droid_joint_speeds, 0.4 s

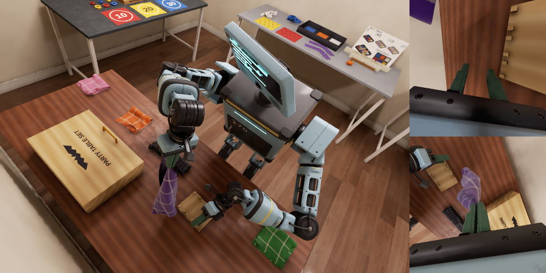R joints 141 12 -84 66 98 -104 -17, 583 -68 397, 19 -1 -98, 93 -31 18, 2. L joints 77 34 -66 116 24 -76 -34, 554 89 83, 68 -21 -71, -68 20 -71, 36. Torso joints 402. Base. Camera 871 170 1005, -57 -29 -76, -63 75 19

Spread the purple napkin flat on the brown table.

[0.04, -0.02, 0.03, -0.05, -0.03, -0.02, -0.03, 0.96, 0.00, 0.00, 0.00, 0.00, 0.00, 0.00, 0.00, 0.67, 0.000, 0.000, 0.000, 0.000]
